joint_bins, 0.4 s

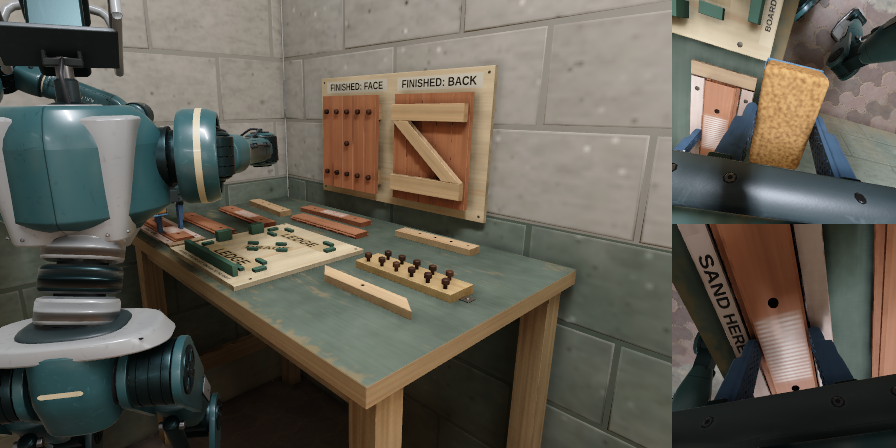R joints 87 23 -93 91 -93 87 38, 471 -64 23, -1 0 -100, 50 -87 0, 49. L joints 125 5 -106 110 -60 69 -52, 303 -48 132, 1 0 -100, -55 83 0, 51. Torso joints 312. Base. Camera -855 -307 361, 95 -18 -26, -19 -98 -1

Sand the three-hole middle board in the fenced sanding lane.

128 129 128 129 128 127 128 167 128 128 128 128 128 128 128 95 128 128 128 128
